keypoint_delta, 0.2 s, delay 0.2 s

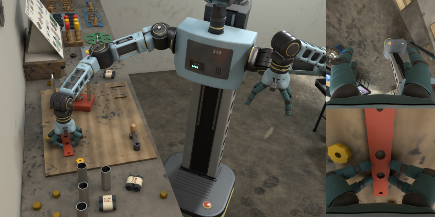R -340 1045 1139, 0 100 0, 95 0 33, 30, tips 19 -23 109, 19 23 110, -19 23 110, -19 -23 110. L 398 687 994, 0 100 0, -92 0 40, 112, tips 19 66 131, 19 -66 131, -19 -66 131, -19 66 131. Base. Camera 1051, 4 59 81, 100 -6 0

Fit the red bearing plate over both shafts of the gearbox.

R500501500520499507481499493t500515491i500479486m500479486r500521486 L500500500500500500500500500 B500500500
